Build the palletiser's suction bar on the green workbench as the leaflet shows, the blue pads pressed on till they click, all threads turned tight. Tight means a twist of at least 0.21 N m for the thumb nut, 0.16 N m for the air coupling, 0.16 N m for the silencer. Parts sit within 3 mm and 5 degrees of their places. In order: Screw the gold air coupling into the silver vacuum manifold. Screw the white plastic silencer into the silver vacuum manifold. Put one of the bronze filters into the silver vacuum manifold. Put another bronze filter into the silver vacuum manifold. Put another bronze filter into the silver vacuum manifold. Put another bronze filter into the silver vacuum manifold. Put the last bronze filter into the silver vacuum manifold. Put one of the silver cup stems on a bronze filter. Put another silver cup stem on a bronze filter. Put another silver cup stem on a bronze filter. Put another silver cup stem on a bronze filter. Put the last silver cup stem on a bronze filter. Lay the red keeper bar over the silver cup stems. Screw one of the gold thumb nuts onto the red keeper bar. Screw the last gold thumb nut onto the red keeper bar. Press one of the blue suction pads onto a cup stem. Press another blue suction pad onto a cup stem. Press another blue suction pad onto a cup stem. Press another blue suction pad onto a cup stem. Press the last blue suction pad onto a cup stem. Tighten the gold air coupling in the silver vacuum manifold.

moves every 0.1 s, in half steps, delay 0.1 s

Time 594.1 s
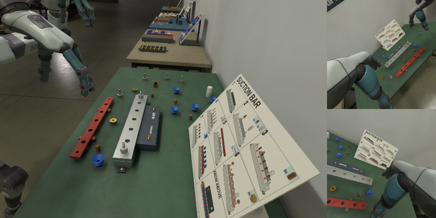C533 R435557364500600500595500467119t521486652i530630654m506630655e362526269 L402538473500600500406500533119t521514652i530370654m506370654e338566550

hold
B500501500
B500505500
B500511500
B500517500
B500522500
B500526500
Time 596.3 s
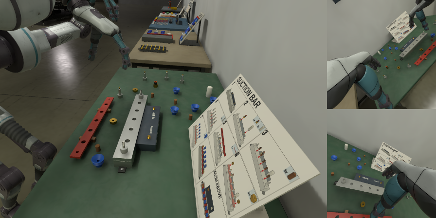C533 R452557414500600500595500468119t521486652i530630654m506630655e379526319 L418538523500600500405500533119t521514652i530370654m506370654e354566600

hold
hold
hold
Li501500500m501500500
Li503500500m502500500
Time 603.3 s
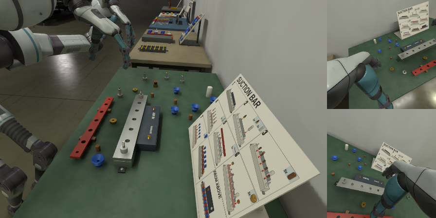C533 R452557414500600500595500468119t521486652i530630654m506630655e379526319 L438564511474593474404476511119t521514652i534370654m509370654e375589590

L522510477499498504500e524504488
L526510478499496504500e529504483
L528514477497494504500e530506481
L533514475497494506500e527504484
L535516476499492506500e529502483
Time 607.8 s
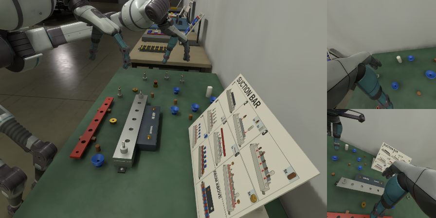C533 R452557414500600500595500468119t521486652i530630654m506630655e379527319 L518578485498600498419497441119t521514652i534370654m509370654e419549551

L507494505503498496500e500494498
L505496505e500494498
L503496505502498498500e498492500
L504498503502498498500
L502498500
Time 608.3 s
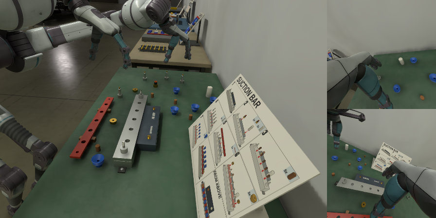C533 R452557414500600500595500468119t521486652i530630654m506630655e379527319 L519576486500600500420500440119t521514652i534370654m509370654e419548550

hold
hold
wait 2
R500504488 L493508505t500498501i500503501m500503500
R499508471 L482518511t500494501i500506501m500506500
R498514451500502500500 L468532519t500491501i500509501m500509500
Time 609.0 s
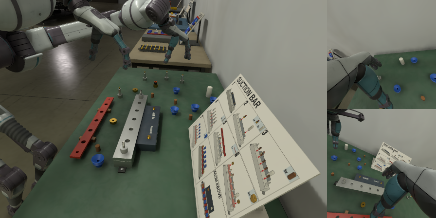C533 R452558411500600500595500468119t521486652i530630654m506630655e378528317 L518578487500600500420500439119t521512652i534373654m509373654e418549552

R497520435 L457542523t500489501i500510500m500511500
R498526418500502500500e460522440 L448556529t500489501i500510500m500511500
R498528408500502500500 L441564534i500511500m500511500e455526559
R497528402 L437568536i500511500m500511500
R495532400500502502500 L439568536t500499498i500511500m500511500
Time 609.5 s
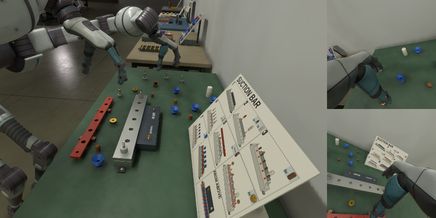C533 R451564390501600500594500466119t521486652i530630654m506630655e367535301 L503593495501600500420501439088t522498654i534390655m509389654e408556566

R497532400 L443566533t500495499i500511500m500511500
R499532400500502500500e443530443 L452562528t500492500i500511500m500511500
R497530402500502500500e441530445 L462554522t500490500i500511500m500511500
R495530400500504500500e440530449 L471542517t500489500i500506500m500511500
R497530400e441532453 L482530511t500490500i500505500m500505500
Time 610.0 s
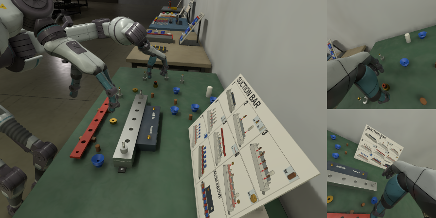C533 R450572363500600500593500464119t521486652i530630654m506630655e352544286 L491608502500600500420500439061t522487654i534406655m509407654e399562576

R499532402e442532457 L491522505t500490500i500504500m500504500
R500528409500502500500e445524464 L498510502t500490500
R496526416 Lt500493499i500505499m500505499
R496520430500502500500 Lt500500499i500501500m501500500
R499516447500502500500 Lt500499500m500499500
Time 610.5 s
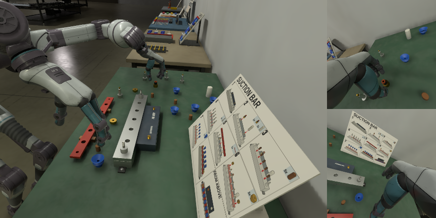C533 R450579340500600501593500463119t521486652i530630654m506630655e338551277 L490611503500600500420500439043t522475653i534412654m509412654e398564577

R500512464498502500500 Lt500495500i500502500m500501500
R500508478498502500500 Lt501483497i499507498m500507498
R500504490 Lt500499500i500499500m500499500
hold
hold
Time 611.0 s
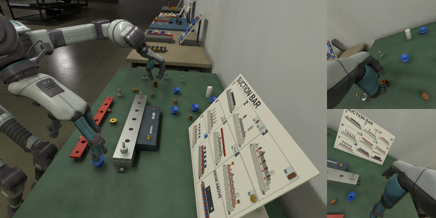C533 R450581334500600500592500462119t521486652i530630654m506630655e335553275 L490611503500600500420500439038t522470653i534412654m509412654e398564577

hold
hold
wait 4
L503526507t500497500i500504500m500503500
L506550513t500496500i500505500m500504500e493508507
L506556513t500496500i500505500m500504500
